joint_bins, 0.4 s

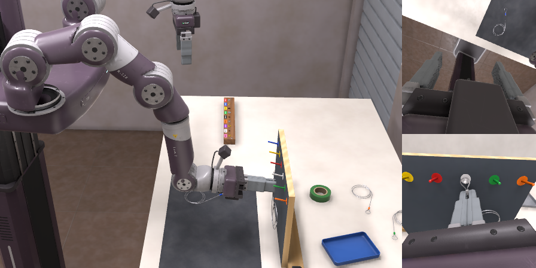R joints -11 76 46 51 5 -77 167, 615 -102 173, 99 10 -10, 12 -97 22, 4. L joints 1 3 19 124 0 34 16, 343 194 398, 0 0 -100, 30 -95 0, 94. Torso joints 915. Camera 593 -1222 1034, -12 84 -54, 99 14 0

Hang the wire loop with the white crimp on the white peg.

129 138 120 118 128 136 127 0 128 128 128 128 128 128 128 255 128
